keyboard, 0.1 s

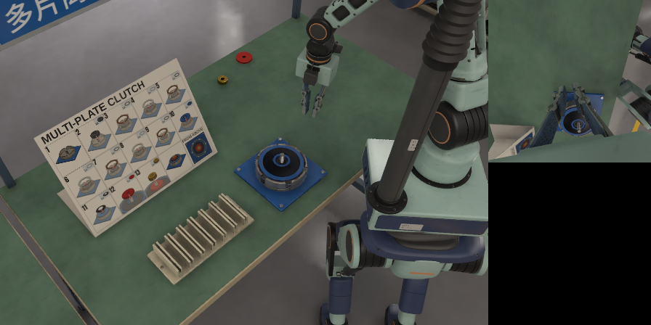R 189 1003 1011, 0 100 -1, 88 0 -47, 16. Base. Camera 1130, 0 78 63, 100 0 0

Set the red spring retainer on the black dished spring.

B 14 -7 0.0
